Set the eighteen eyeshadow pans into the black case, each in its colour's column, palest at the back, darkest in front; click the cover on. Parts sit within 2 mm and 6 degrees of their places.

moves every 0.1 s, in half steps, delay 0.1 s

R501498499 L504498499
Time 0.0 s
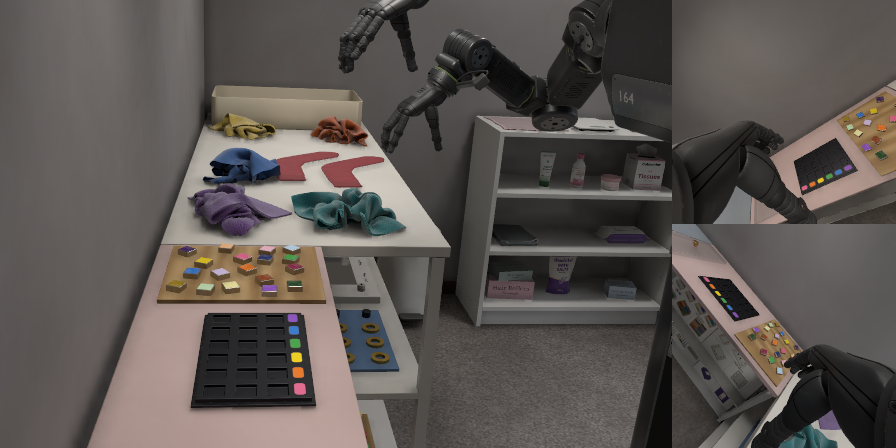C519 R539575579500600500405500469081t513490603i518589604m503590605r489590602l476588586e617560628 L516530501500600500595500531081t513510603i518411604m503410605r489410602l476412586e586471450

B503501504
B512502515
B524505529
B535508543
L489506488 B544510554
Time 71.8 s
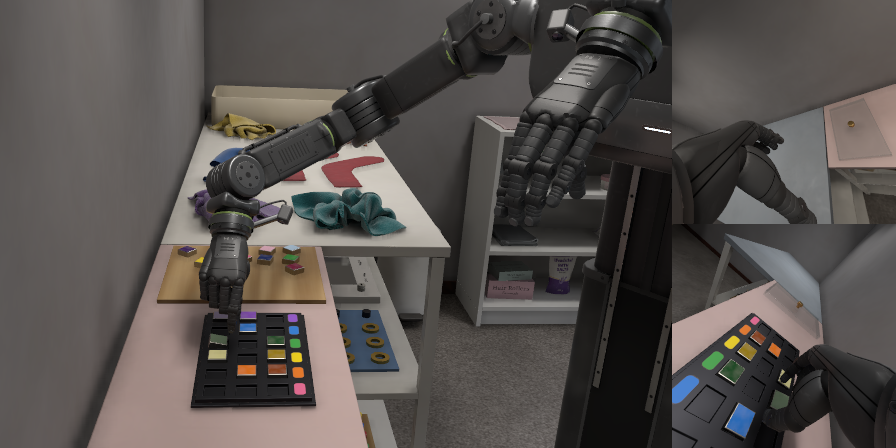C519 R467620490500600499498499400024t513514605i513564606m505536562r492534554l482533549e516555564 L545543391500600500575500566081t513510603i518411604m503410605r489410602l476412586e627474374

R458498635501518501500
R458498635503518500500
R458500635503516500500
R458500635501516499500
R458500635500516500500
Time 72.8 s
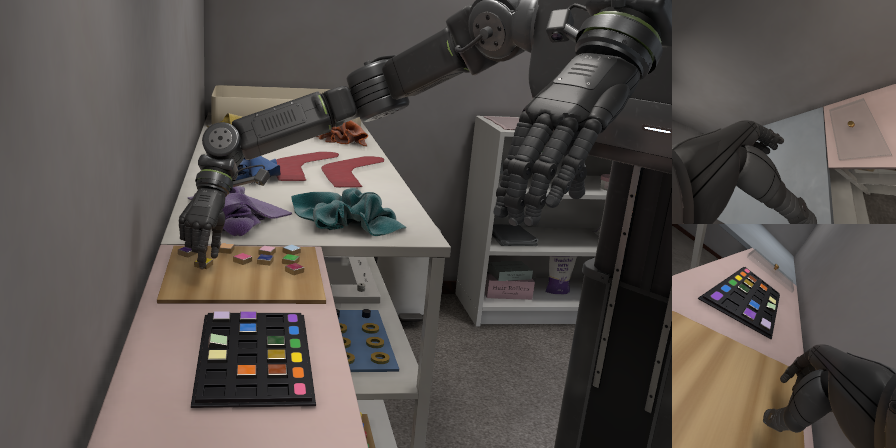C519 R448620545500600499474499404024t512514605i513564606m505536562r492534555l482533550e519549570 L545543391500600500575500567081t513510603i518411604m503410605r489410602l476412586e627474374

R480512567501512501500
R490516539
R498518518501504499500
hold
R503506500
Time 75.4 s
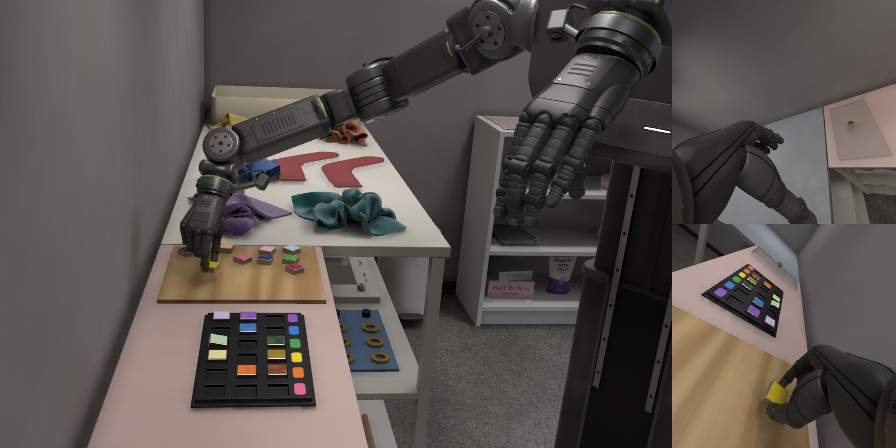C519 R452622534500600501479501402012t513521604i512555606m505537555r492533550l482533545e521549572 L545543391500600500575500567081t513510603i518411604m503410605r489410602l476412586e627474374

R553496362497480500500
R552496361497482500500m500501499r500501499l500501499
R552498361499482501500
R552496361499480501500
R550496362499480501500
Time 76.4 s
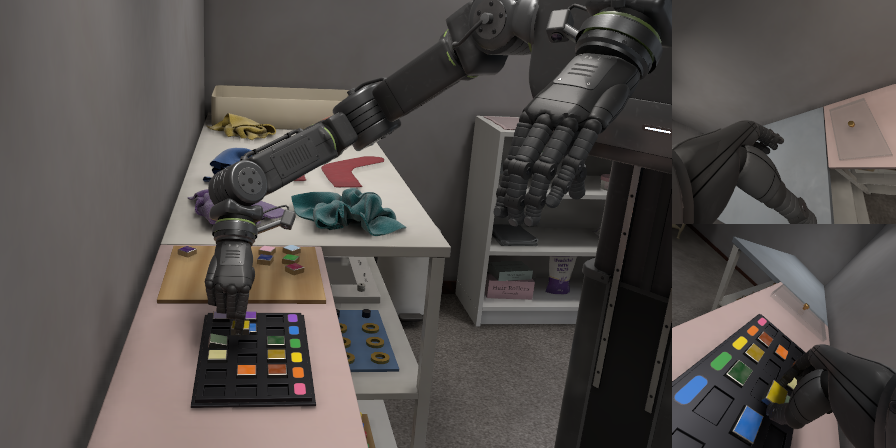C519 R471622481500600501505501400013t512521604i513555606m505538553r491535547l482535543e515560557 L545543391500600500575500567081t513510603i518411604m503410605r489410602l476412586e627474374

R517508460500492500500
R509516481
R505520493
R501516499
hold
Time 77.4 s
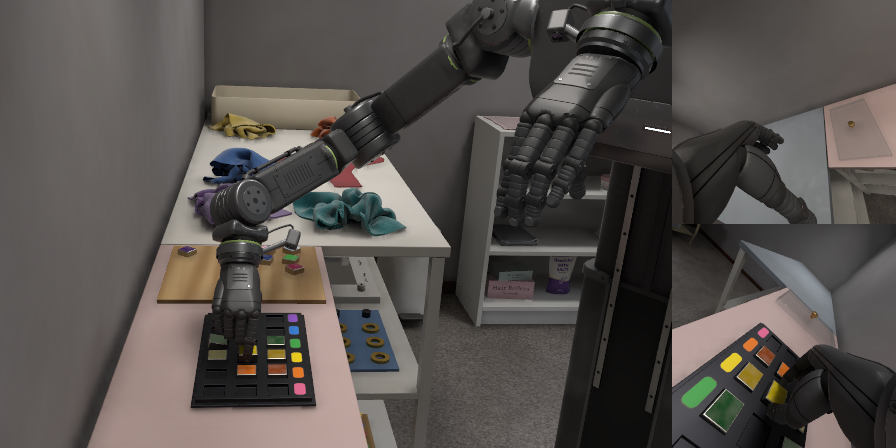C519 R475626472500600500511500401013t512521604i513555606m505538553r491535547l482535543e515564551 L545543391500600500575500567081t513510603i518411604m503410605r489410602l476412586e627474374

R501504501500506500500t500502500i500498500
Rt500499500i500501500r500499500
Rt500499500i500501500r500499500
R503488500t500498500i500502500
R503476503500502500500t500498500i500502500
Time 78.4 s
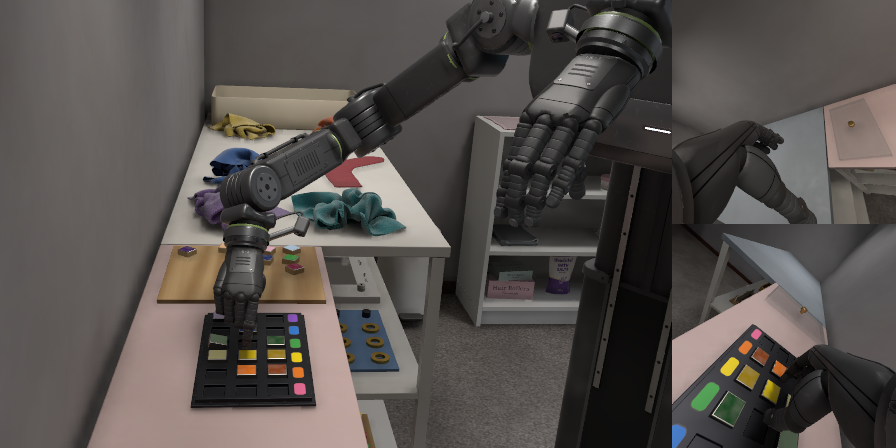C519 R475621477500600500496500400024t512514605i513564606m505536558r491535551l482533546e516561557 L545543391500600500575500566081t513510603i518411604m503410605r489410602l476412586e627474374

R509492578500546500500r500500502l500500501
R512494581500548500500r500500502
R512496581500548500500l501500501
R512498581500548500500r500500502l501500501
R512498581500548500500l500500501
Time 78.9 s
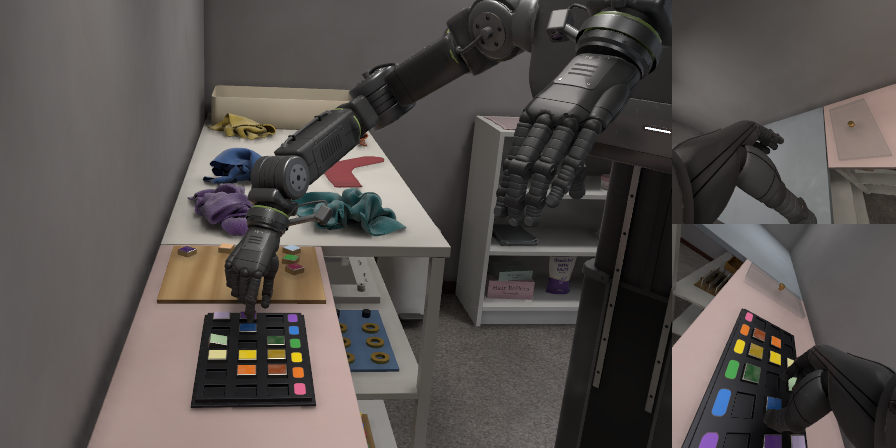C519 R476620493500600500463500407024t512514605i513565606m505536562r492534554l482533548e523552571 L545543391500600500575500567081t513510603i518411604m503410605r489410602l476412586e627474374

R512500581500548500500r500500501l500500501
R512500584500550500500l500500501
R510500585500550500500
R510500588503550500500l500500501
R511500587503550500500
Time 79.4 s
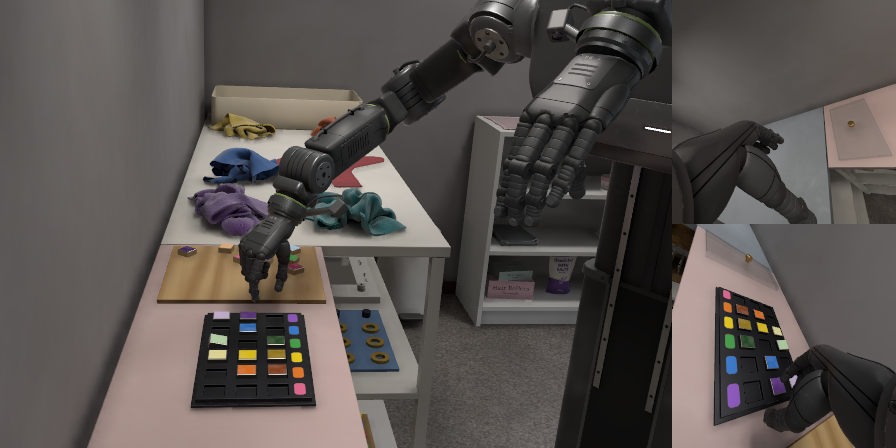C519 R478620511500600499431499427024t512514605i513565606m505536562r492534555l482533549e541551582 L545543391500600500575500567081t513510603i518411604m503410605r489410602l476412586e627474374

R511500587503550500500
R511500587503550500500
R511500587503550500500
R513500586501550501500
R513502586501550501500
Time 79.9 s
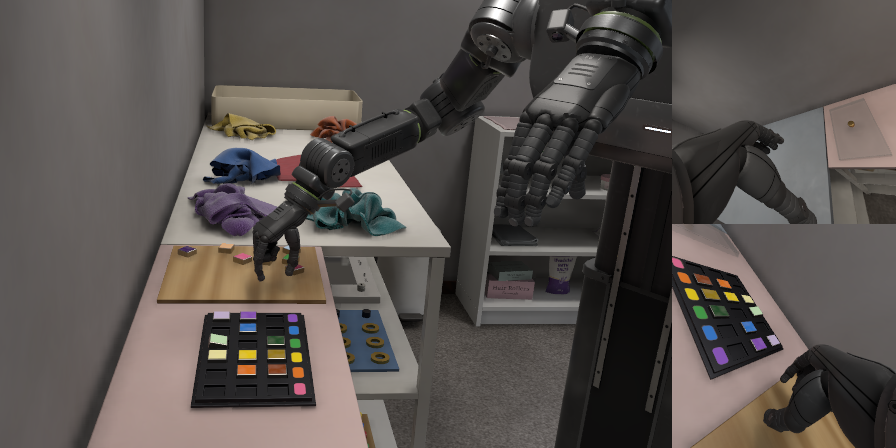C519 R480619529500600499410500456024t512514605i513565606m505536562r492534555l482533550e559556583 L545543391500600500575500567081t513510603i518411604m503410605r489410602l476412586e627474374

R512502584500550500500
R512502584501550499500
R512502584501550499500
R512502584501550499500
R512504584501550499500
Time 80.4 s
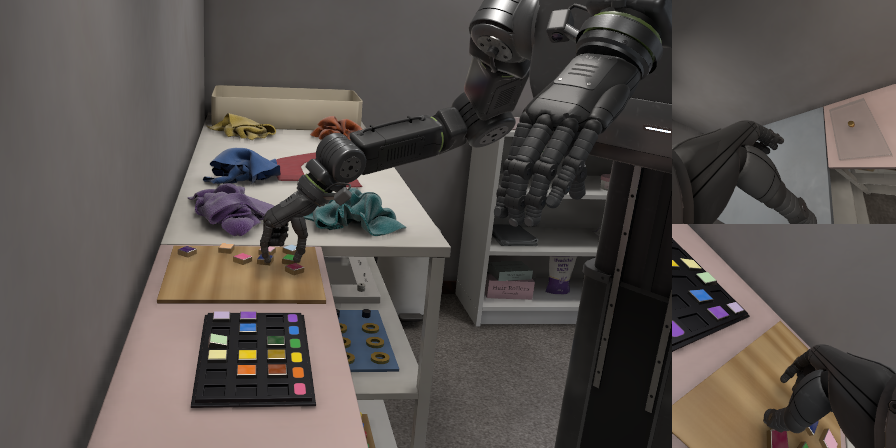C519 R482620547500600499401500490024t512514605i513565606m505536562r492534555l482533550e572560579 L545543391500600500575500567081t513510603i518411604m503410605r489410602l476412586e627474374

R513504583501550499500
R513506580501548499500
R514508571500546500500
R510512556500540500500
R508516541501534501500
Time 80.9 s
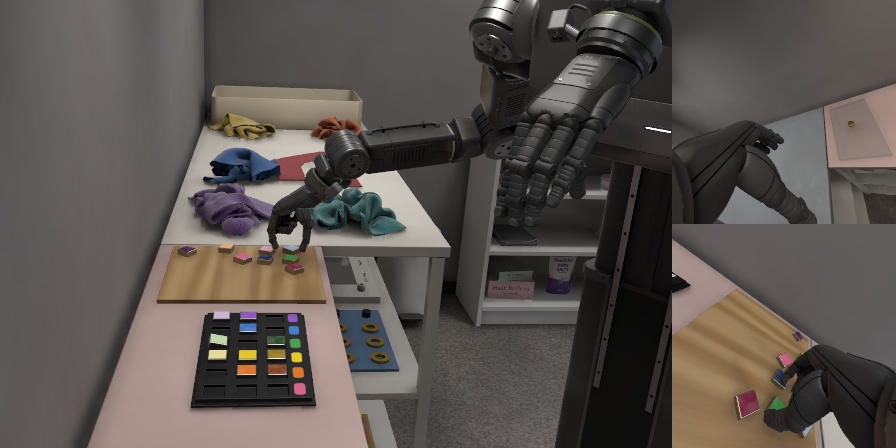C519 R483620562500600499403500523024t512514605i513565606m505536562r492534555l482533550e579564574 L545543391500600500575500567081t513510603i518411604m503410605r489410602l476412586e627474374

R505518523501522499500
R504518510
R503514503
hold
hold
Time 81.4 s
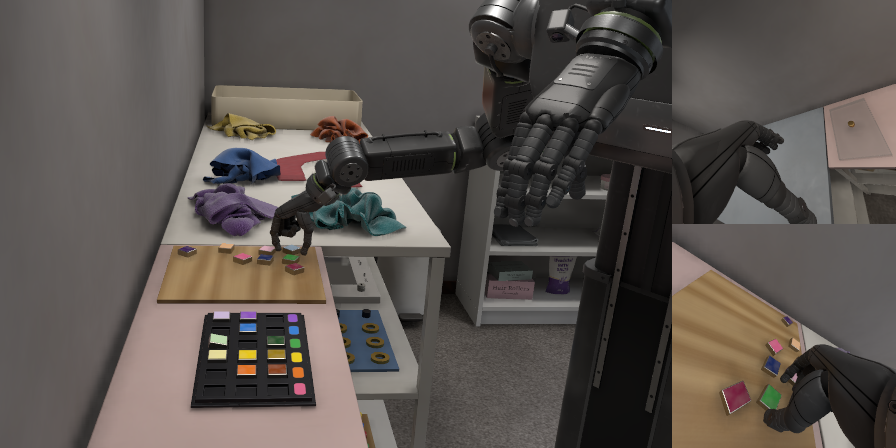C519 R484624565500600500405500532024t512514605i513565606m505536562r492534555l482533550e579568571 L545543391500600500575500567081t513510603i518411604m503410605r489410602l476412586e627474374

hold
hold
R501512501t501505500i500493500
R501524501
R503524500t500505500i499493500
R503514500t500505500i500493500
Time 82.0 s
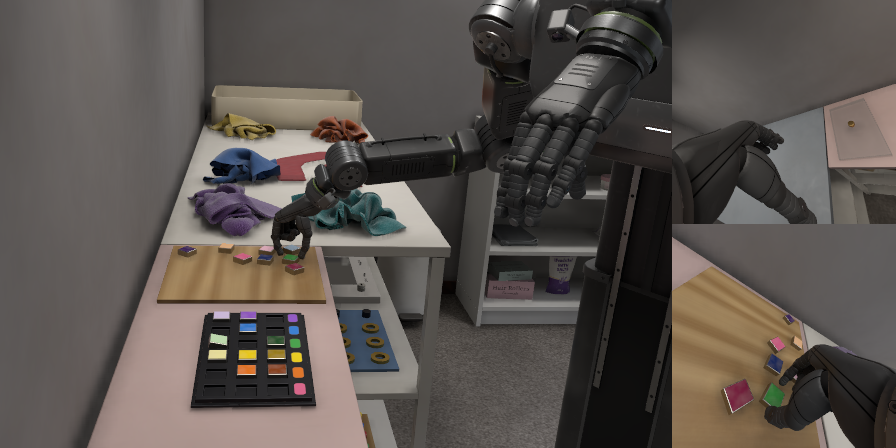C519 R484627565500600500405500532016t513518605i513558606m505536562r492534555l482533550e579569570 L545543391500600500575500567081t513510603i518411604m503410605r489410602l476412586e627474374

Ri500492500
Rt500502500i500497499
Rt500505499i501493498
R503498500t501510497i502489496m500500498r500500497l501500498
R503486500m500500497
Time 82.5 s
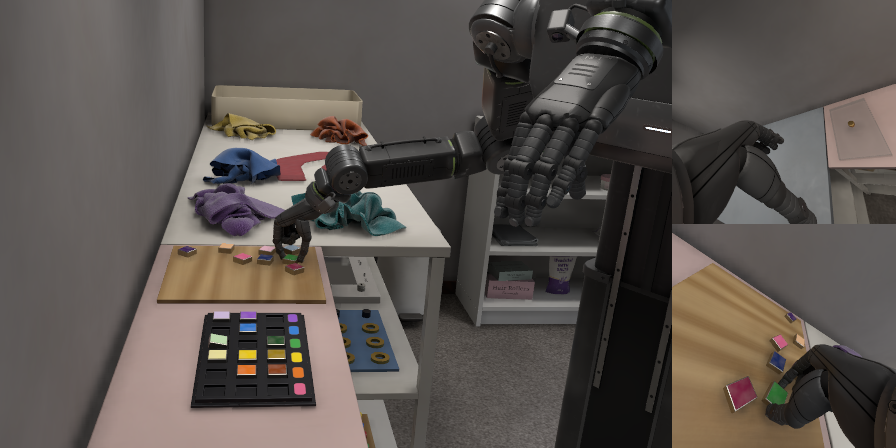C519 R484627565500600500405500532013t513520605i513555606m505537562r492534555l482533550e579569570 L545543391500600500575500567081t513510603i518411604m503410605r489410602l476412586e627474374

R501472499501498501500t501511498i502489497
R499470490501490501500t500510498m500500497r500500498l501500498
R498476480500480500500r500500498
R497484464500470500500t501510498m500500497r500500498l500500498
R495490450499462501500
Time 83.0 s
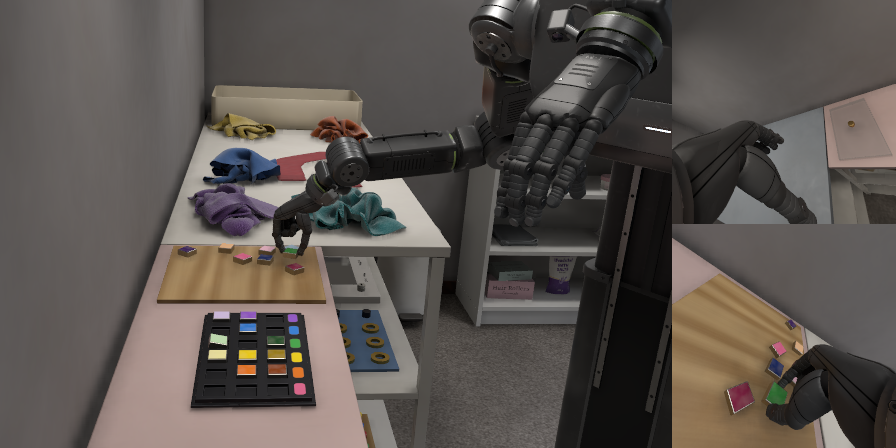C519 R483623562500600500403500523013t512520604i513554606m506537557r492534551l483533546e579566573 L545543391500600500575500567081t513510603i518411604m503410605r489410602l476412586e627474374

R494494437499456501500m500500497r500500498l500500498
R493496430500452500500e467468535
R494498427499450499500e459468535
R492498426499450499500i501490497m500501498r500501498l500501499e452468533
R492498426497450500500e448470529
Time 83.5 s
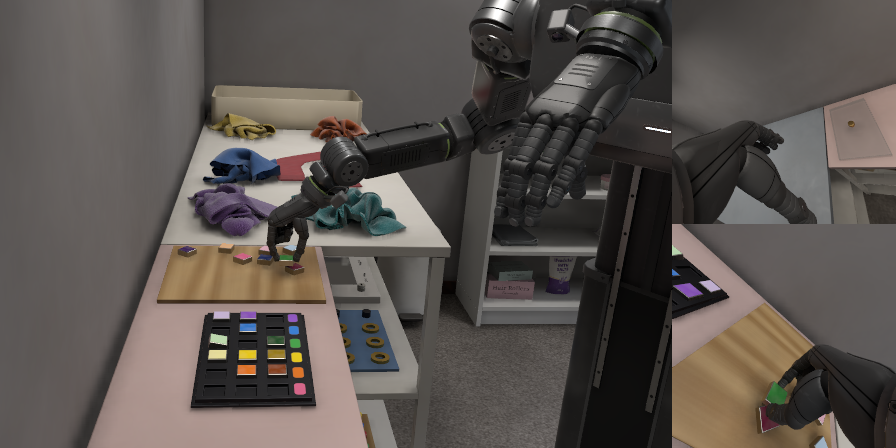C519 R482622548500600501400500490013t513520605i513554606m506537554r492534549l482534544e572561579 L545543391500600500575500567081t513510603i518411604m503410605r489410602l476412586e627474374

R492498426499450501500
R492498426499450501500
R492498426500450500500
R492498426500450500500
R492498426499450499500
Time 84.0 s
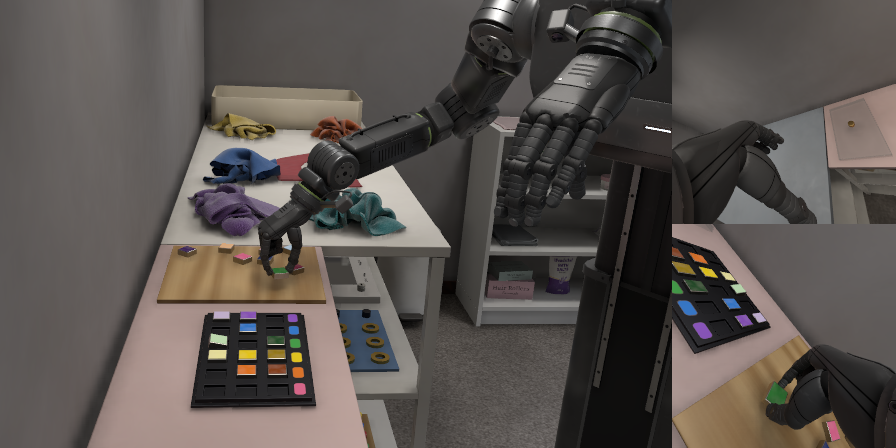C519 R480622533500600501410500456013t513520605i513554606m506538553r492535548l482534544e559555583 L545543391500600500575500567081t513510603i518411604m503410605r489410602l476412586e627474374

R492498426499448499500
R492498426497448500500
R494498425499450501500
R492498423499450501500
R491498425500450500500
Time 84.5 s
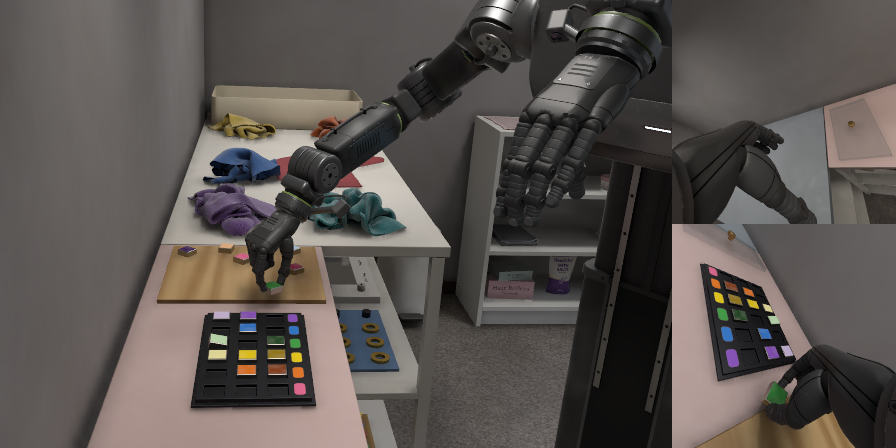C519 R478622517500600500432500427013t513520605i513554606m506538553r492535548l482534544e541548583 L545543391500600500575500567081t513510603i518411604m503410605r489410602l476412586e627474374

R491496425499450499500
R491496427499450499500
R491496427500450500500
R491496430500450500500
R491496430500450500500
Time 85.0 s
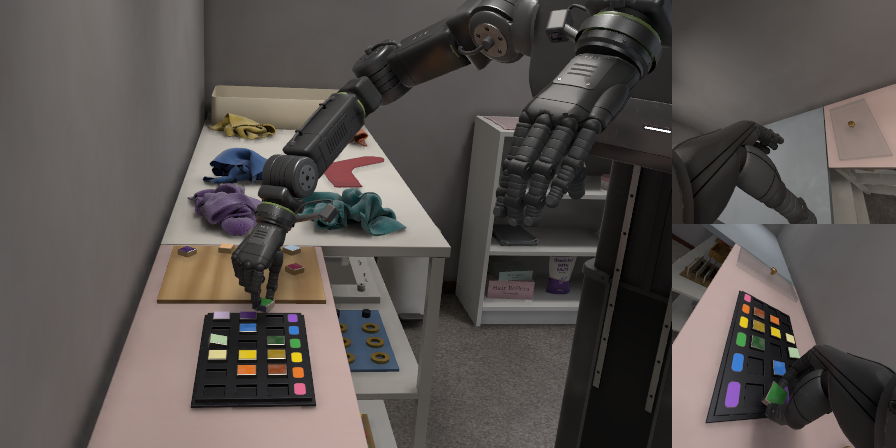C519 R476623503500600501458501409013t513520605i513554606m506538553r492535548l482534544e524542578 L545543391500600500575500567081t513510603i518411604m503410605r489410602l476412586e627474374

R491494427499450501500
R491496425497450500500
R494496427497452500500t502511498r500501499l500501499
R493496433499454501500
R497496446499460501500
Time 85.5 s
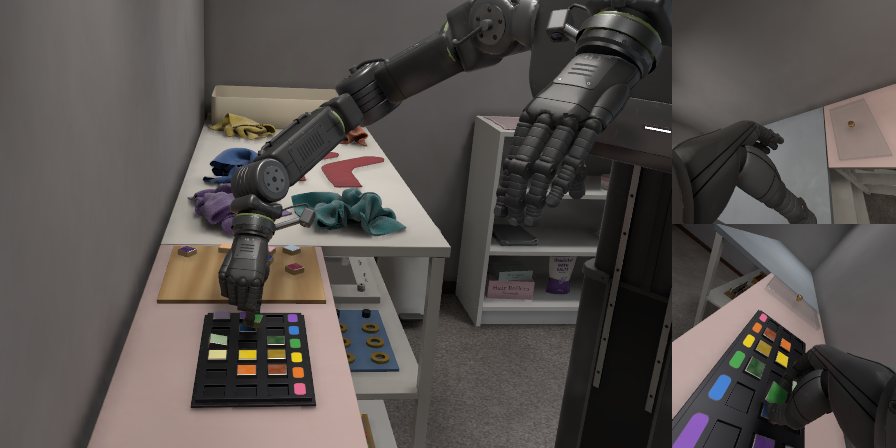C519 R474623488500600500495500400013t514520605i513554606m506538553r492535547l482535543e516552565 L545543391500600500575500567081t513510603i518411604m503410605r489410602l476412586e627474374

R498498459499466501500
R500508476500478500500
R501518489
R503520497
R503516500
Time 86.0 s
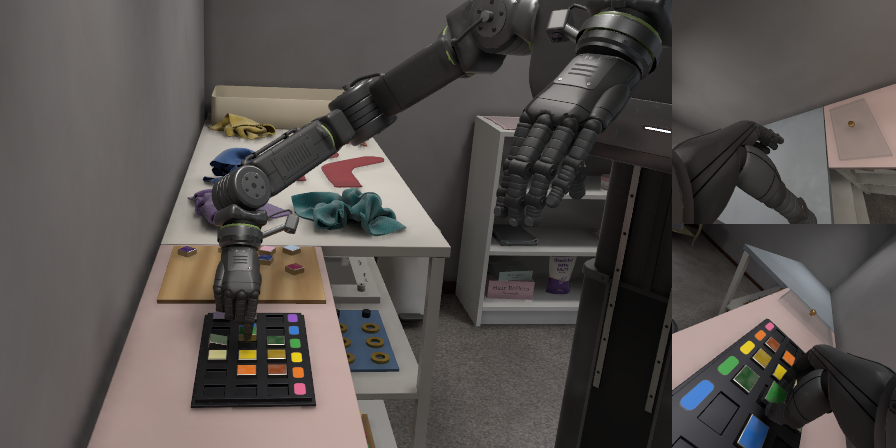C519 R474625482500600500511500401013t514520605i513554606m506538553r492535547l482535543e514557558 L545543391500600500575500567081t513510603i518411604m503410605r489410602l476412586e627474374

hold
hold
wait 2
R501502499500496500500t500505499i500495499
R501506499500494500500t501500500i500499500
Rt500499500i500501500
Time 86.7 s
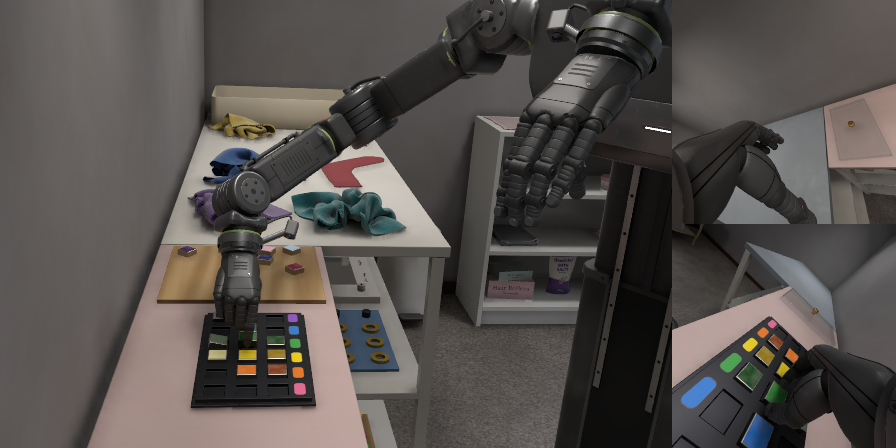C519 R473626482500600500512500401014t514520605i513554606m506538553r492535547l482535543e514558557 L545543391500600500575500567081t513510603i518411604m503410605r489410602l476412586e627474374

R501502499t500498500i500501500
R501488499i500502500
R503476500500502500500t500498500i500503500
R502468511500510500500t499493500i500509500m500499503r500500502l500499503
R502466526500520500500t499496500m500499506r500499503
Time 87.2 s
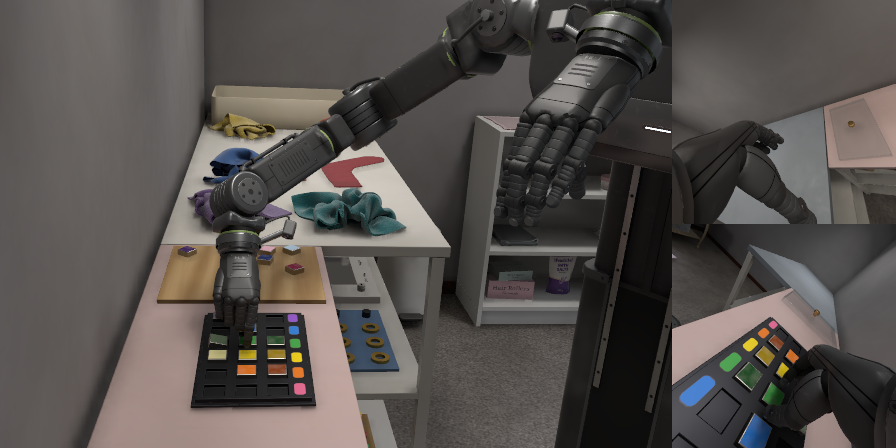C519 R473625482500600500513500401018t514517605i513558606m506538553r492535547l482535543e514557558 L545543391500600500575500567081t513510603i518411604m503410605r489410602l476412586e627474374

R501472543500532500500m500499507r500499506l500498505
R502480558500540500500m500500505l500499503
R502488571500546500500m500500504r500499504l500500502
R502492579500548500500r500500503l501500502
R502494582500548500500
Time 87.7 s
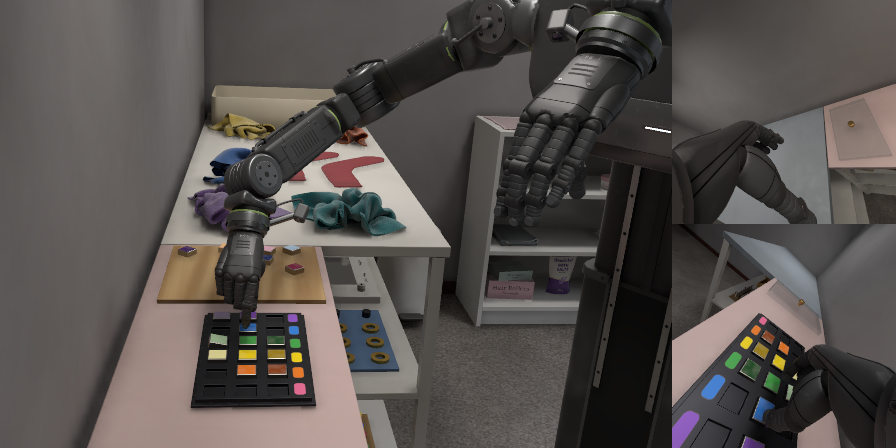C519 R473621493500600500487500401025t513513605i513565606m506536561r492534554l482534548e516546570 L545543391500600500575500566081t513510603i518411604m503410605r489410602l476412586e627474374

R500496584500550500500
R502498582500550500500
R505498580500548500500e514438533
R506498578500548500500l500500501e546482539
R503498581500548500500
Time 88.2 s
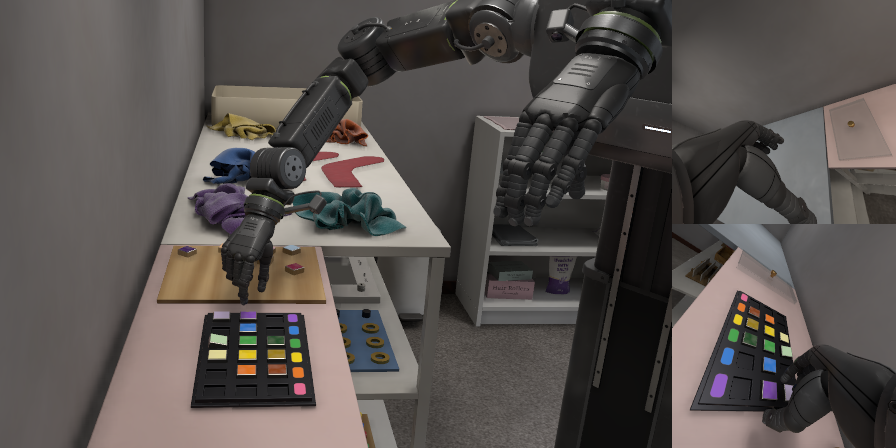C519 R473620509500600500454500411025t513513605i513565606m506536562r492534555l482533549e519531579 L545543391500600500575500567081t513510603i518411604m503410605r489410602l476412586e627474374

R502498588501550501500
R499498591501552501500e616562538
R500498592501552501500e622570527
R500498589501552501500
R503500589503552500500
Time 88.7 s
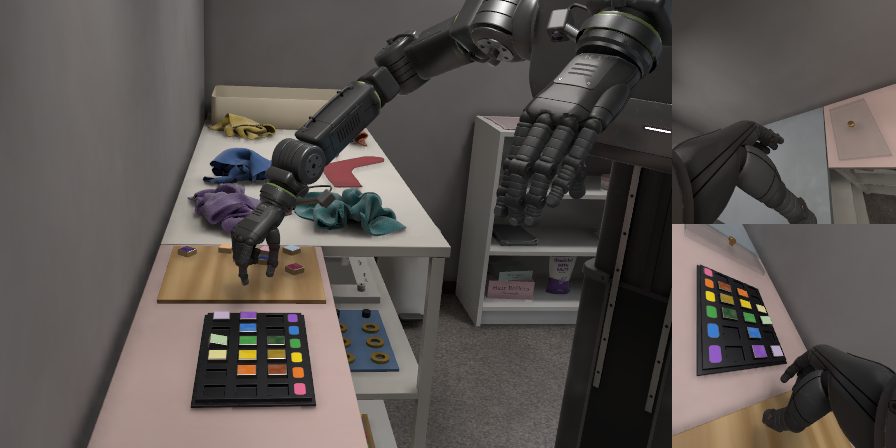C519 R472620526500600499426499433025t513513605i513565606m506536562r492534556l482533550e540542586 L545543391500600500575500567081t513510603i518411604m503410605r489410602l476412586e627474374

R503502587503552500500
R503502587503552500500
R503502587501552499500
R503502587500550500500
R504502585500550500500
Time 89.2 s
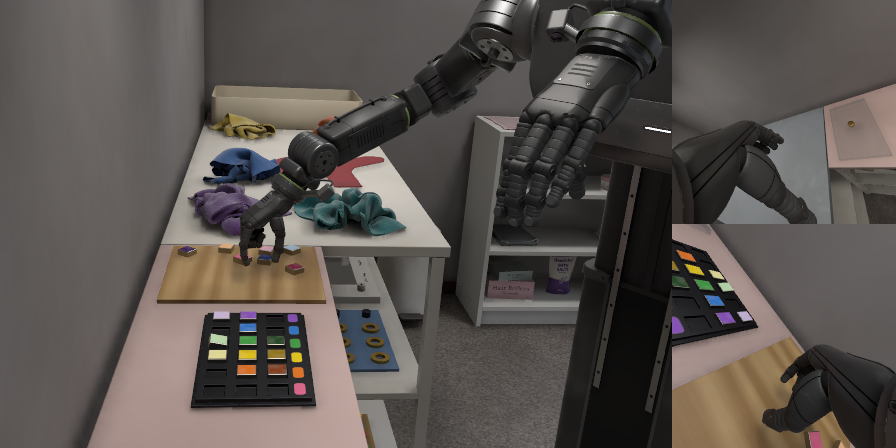C519 R472620542500600500408500460025t513513605i513565606m506536562r492534556l482533550e554548587 L545543391500600500575500567081t513510603i518411604m503410605r489410602l476412586e627474374

R503502584503552500500
R503502584501552499500
R503504584501552499500
R503504584500550500500
R503506578500550500500
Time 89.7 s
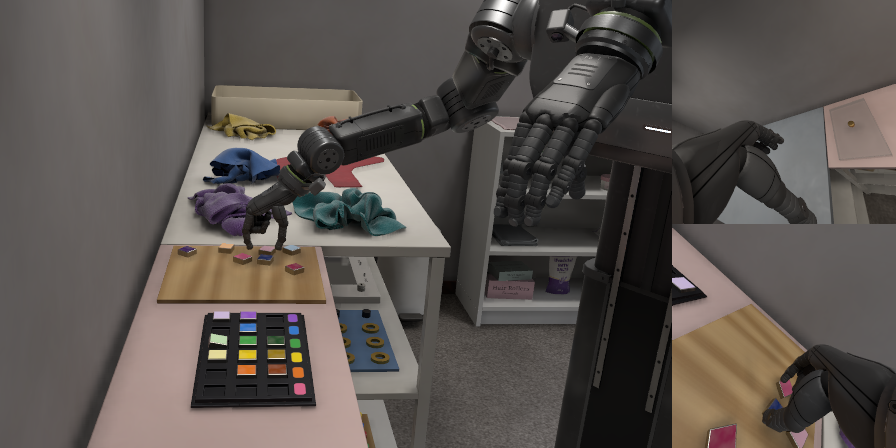C519 R471620562500600499400500499025t513513605i513565606m506536562r492534556l482533550e565556583 L545543391500600500575500567081t513510603i518411604m503410605r489410602l476412586e627474374

R505508571501546499500
R503512557501542499500
R504516543501534499500
R503518524500524500500
R504518510
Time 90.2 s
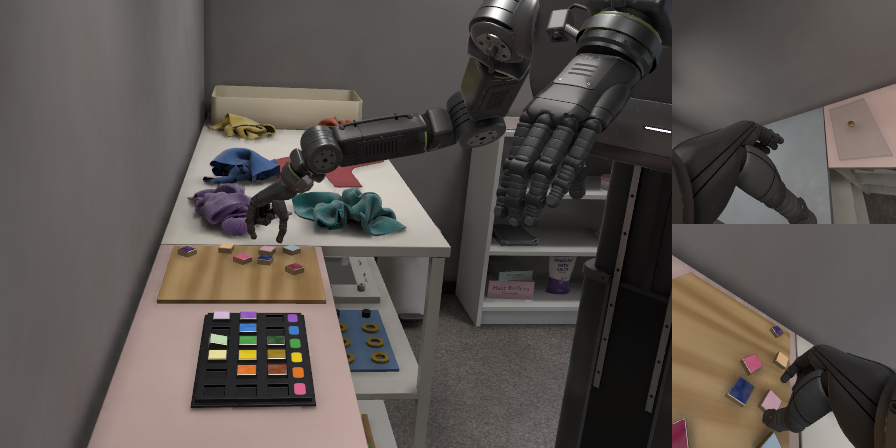C519 R471621574500600500404500526025t513513605i513565606m506536562r492534556l482533550e567561579 L545543391500600500575500567081t513510603i518411604m503410605r489410602l476412586e627474374

R504514502
hold
hold
hold
hold
